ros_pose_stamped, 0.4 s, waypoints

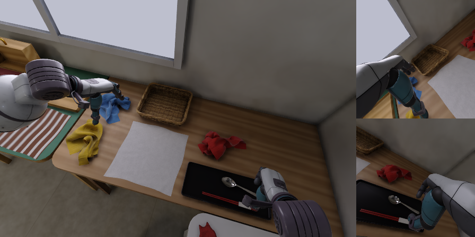R 715 -405 148, -1 0 -100, 100 1 -1, 33, tips 23 17 147, 25 86 135, 8 54 94. L 712 215 226, 0 0 -100, -100 0 0, 119, tips 22 14 152, 30 -130 154, 6 -130 154. Base. Camera 440 -192 777, 54 22 -81, 46 -89 7
right_pose: {position: {x: 0.7148, y: -0.4048, z: 0.1483}, orientation: {x: -0.704, y: -0.710, z: 0.001, w: 0.003}}
right_gripper: {position: 0.0329}
right_thumb: {thumb_x: 0.0226, thumb_y: 0.0169, thumb_z: 0.1471}
right_index: {index_x: 0.0255, index_y: 0.0860, index_z: 0.1353}
right_middle: {middle_x: 0.0080, middle_y: 0.0544, middle_z: 0.0936}
left_pose: {position: {x: 0.7118, y: 0.2147, z: 0.2264}, orientation: {x: -0.707, y: 0.707, z: 0.001, w: 0.000}}
left_gripper: {position: 0.1190}
left_thumb: {thumb_x: 0.0215, thumb_y: 0.0136, thumb_z: 0.1519}
left_index: {index_x: 0.0299, index_y: -0.1296, index_z: 0.1536}
left_middle: {middle_x: 0.0058, middle_y: -0.1301, middle_z: 0.1545}
base: {forward: 0.0000, left: 0.0000, turn_left: 0.000}

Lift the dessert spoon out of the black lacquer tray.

right_pose: {position: {x: 0.7345, y: -0.3924, z: 0.1245}, orientation: {x: -0.705, y: -0.709, z: 0.000, w: 0.002}}
right_gripper: {position: 0.0201}
right_thumb: {thumb_x: 0.0240, thumb_y: 0.0281, thumb_z: 0.1355}
right_index: {index_x: 0.0255, index_y: 0.0830, index_z: 0.1345}
right_middle: {middle_x: 0.0080, middle_y: 0.0543, middle_z: 0.0934}
left_pose: {position: {x: 0.7117, y: 0.2147, z: 0.2264}, orientation: {x: -0.707, y: 0.707, z: 0.000, w: 0.000}}
